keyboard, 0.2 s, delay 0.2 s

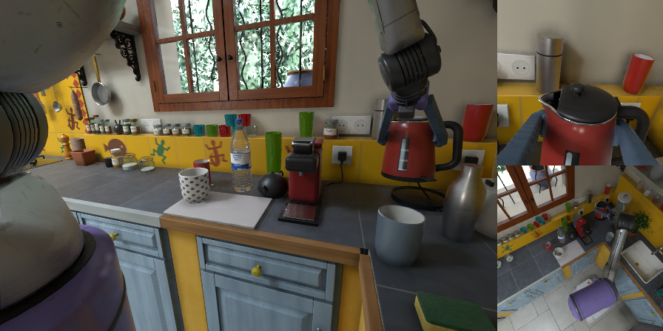R 546 162 772, 54 51 66, 79 -5 -61, 131. Camera 404, -1 29 96, 100 5 0

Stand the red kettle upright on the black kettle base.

> d25 f13 s2 e1 j1 x9
